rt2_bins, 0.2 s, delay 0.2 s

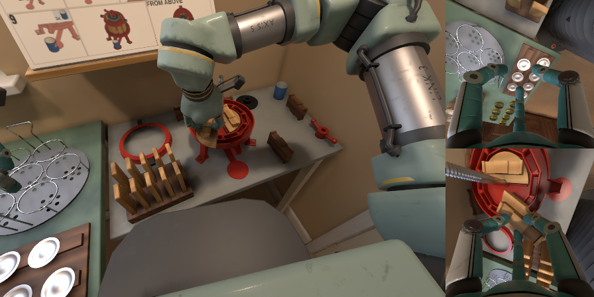R 459 -42 189, 37 -11 -92, -89 24 -38, 28, tips 0 -29 146, 17 6 150, -18 6 150. L 304 317 268, 0 0 -100, -43 -90 0, 48, tips 0 32 147, 27 -16 146, -27 -16 147. Base. Head -11 51. Camera 99 -12 522, 61 -12 -78, -19 -98 0

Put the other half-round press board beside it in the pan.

0 150 114 119 129 127 142 232 128 128 128 128 128 128 128 128 128 128 128 128 128 128 128 169 128 128 128 128 128 128 128 128 128 128 128 128 128 128
